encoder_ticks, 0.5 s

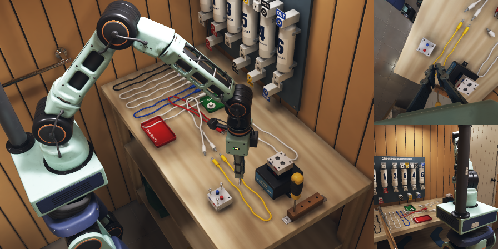R joints 24 36 -13 99 11 46 2, 451 -286 995, 0 0 -100, 70 71 0, 7. Torso joints 444. Base. Camera -32 -977 2037, 31 64 -70, 86 -50 -9
2323,2453,1896,3177,2170,2575,2073,7,444,0,0,2048

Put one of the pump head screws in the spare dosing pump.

2296,2594,1899,2789,2168,2820,2162,0,444,0,0,2048
